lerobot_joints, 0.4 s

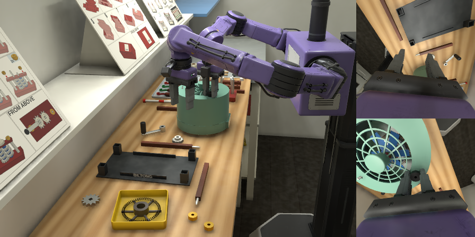R joints 111 6 83 84 77 107 164, 450 72 178, 0 0 -100, -85 52 0, 25. L joints 114 52 82 84 58 128 39, 545 307 232, 0 0 -100, 79 -61 0, 55. Torso joints 729. Base. Camera 467 1473 704, 7 -91 -41, -100 -6 -3
{"right_j1.pos": 111.0, "right_j2.pos": 5.8, "right_j3.pos": 83.5, "right_j4.pos": 83.6, "right_j5.pos": 76.9, "right_j6.pos": 107.3, "right_j7.pos": 163.6, "right_grip.pos": 27, "left_j1.pos": 114.2, "left_j2.pos": 52.4, "left_j3.pos": 81.7, "left_j4.pos": 84.4, "left_j5.pos": 58.2, "left_j6.pos": 127.8, "left_j7.pos": 38.9, "left_grip.pos": 58, "t1.pos": 729.3, "forward.pos": 0.0, "left.pos": 0.0, "turn_left.pos": 0.0}

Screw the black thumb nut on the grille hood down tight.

{"right_j1.pos": 111.0, "right_j2.pos": 5.8, "right_j3.pos": 83.5, "right_j4.pos": 83.5, "right_j5.pos": 76.9, "right_j6.pos": 107.5, "right_j7.pos": 163.9, "right_grip.pos": 38, "left_j1.pos": 114.2, "left_j2.pos": 52.5, "left_j3.pos": 81.7, "left_j4.pos": 84.5, "left_j5.pos": 58.2, "left_j6.pos": 127.8, "left_j7.pos": 38.9, "left_grip.pos": 58, "t1.pos": 729.4, "forward.pos": 0.0, "left.pos": 0.0, "turn_left.pos": 0.0}
